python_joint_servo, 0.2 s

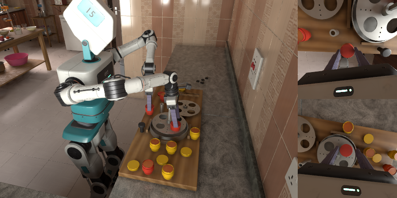R joints 111 16 -110 79 -76 75 -123, 560 -68 134, 18 1 -98, 2 -100 -1, 71. L joints 117 29 -115 117 -72 71 -89, 369 97 95, 0 0 -100, 19 -98 0, 56. Torso joints 383. Base. Camera 652 -1007 832, -22 83 -51, 97 24 -1
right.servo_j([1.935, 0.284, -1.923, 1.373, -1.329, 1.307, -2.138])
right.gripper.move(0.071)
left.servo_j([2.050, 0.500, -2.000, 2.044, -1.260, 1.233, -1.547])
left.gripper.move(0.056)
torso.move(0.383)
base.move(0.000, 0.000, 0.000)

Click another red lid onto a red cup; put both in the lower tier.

right.servo_j([1.979, 0.389, -1.916, 1.470, -1.326, 1.332, -2.150])
left.servo_j([2.067, 0.481, -1.963, 1.995, -1.214, 1.276, -1.573])
left.gripper.move(0.047)
